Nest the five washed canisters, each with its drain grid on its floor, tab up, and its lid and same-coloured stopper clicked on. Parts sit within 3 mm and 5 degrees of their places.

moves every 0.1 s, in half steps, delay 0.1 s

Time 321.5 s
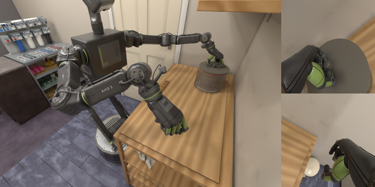C538 R518594317502600498577497436020t516523606i517572607m506544574r490540566l479539560e428577339 L630614466503600498419504558015t517474606i517433608m506455563r490457556l478459551e546579522

L497494500t501491497i502510496
L497490500t500497499i500504499
Lt500501500i500499500
Lt500503500i500497500
Lt499504499i499496499
hold
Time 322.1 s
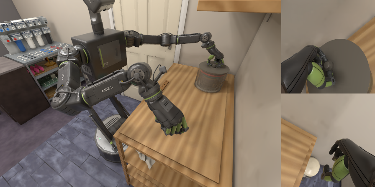C538 R518594317502600498577497436020t516523606i517572607m506544574r490540566l479539560e428577339 L631614466503600498419504559017t517475606i517431608m506455563r490457556l478459551e546578522

L496492499t499504500i499495500m500501503r500501502l500501501
L494470503t498511508i498487509m500501507r500503504l501503503
L487448510t498512510m500502507r500502506l500502505
L463442534t499509507m500500506r500501504
L440450559t499504503m500500505l500500502
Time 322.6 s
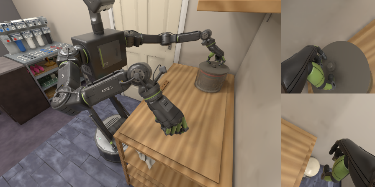C538 R518594317502600498577497436020t516523606i517572607m506544574r490540566l479539560e428577339 L630608467503600497419504559034t515487613i515418615m506457569r490460560l479461554e546577523

L428462575r500500502l501500502e457476593
L425470577t500501500r500500502
L425476575r500500502
L423478573r500500502l500500502
L425478575r500500502
